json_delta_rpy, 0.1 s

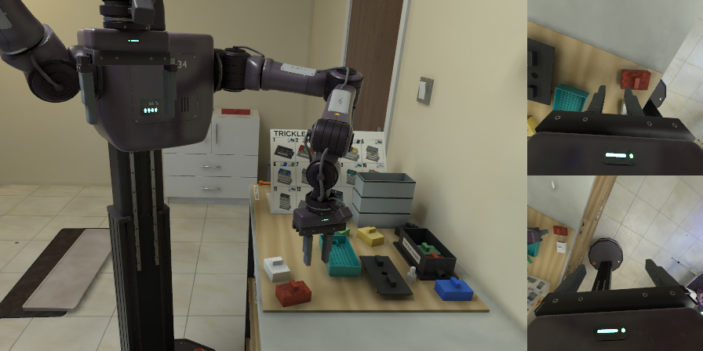R 409 -174 463, 0 0 -100, 0 -100 0, 110. L 471 205 109, 3 -1 -100, -31 -95 0, 34. Base. Camera 1012 -377 584, -75 58 -34, 60 80 5

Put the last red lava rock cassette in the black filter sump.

{"right": {"position": {"x": 0.0, "y": -0.3, "z": 0.0}}, "left": {"position": {"x": -4.5, "y": -14.9, "z": -3.1}, "rotation": {"roll": 0.1, "pitch": 0.4, "yaw": 0.6}}}
